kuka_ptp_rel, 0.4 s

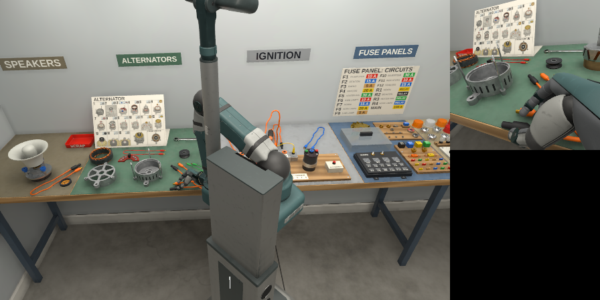R joints -96 56 133 -68 63, -29 477 906, -59 48 -65, 63 78 0, 12, tips 15 27 124, 15 66 125, 6 43 74. Torso joints 745. Base. Camera -625 -486 1895, 56 59 -58, 72 -70 -2

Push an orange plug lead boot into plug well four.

PTP_REL {A1 -0.05, A2 0.55, A3 -0.29, A4 -0.23, A5 0.03}
